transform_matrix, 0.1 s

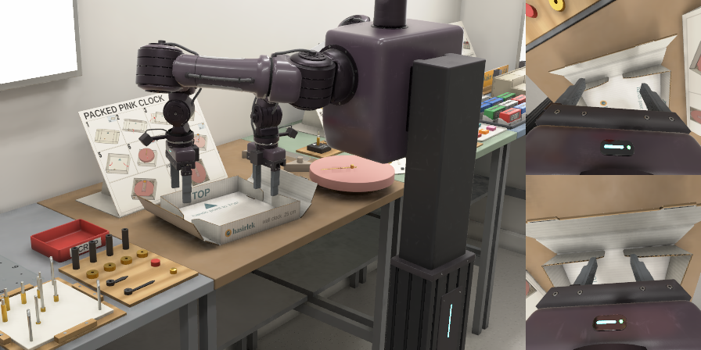R 464 -23 52, 0 0 -100, -100 3 0, 61. L 468 262 113, 0 0 -100, 93 -37 0, 102. Base. Camera -1012 1343 802, 69 -64 -33, -67 -74 1
right matrix: -0.025 -1.000 0.003 0.464 -1.000 0.025 0.001 -0.023 -0.001 -0.003 -1.000 0.052; gripper: 0.061
left matrix: 0.373 0.928 0.004 0.468 0.928 -0.373 0.003 0.262 0.004 0.003 -1.000 0.113; gripper: 0.102
base: 0.000 0.000 0.000

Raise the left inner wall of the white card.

right matrix: -0.025 -1.000 -0.003 0.465 -1.000 0.025 0.000 -0.025 0.000 0.003 -1.000 0.040; gripper: 0.076
left matrix: 0.687 0.727 0.004 0.471 0.727 -0.687 0.000 0.280 0.002 0.003 -1.000 0.114; gripper: 0.062
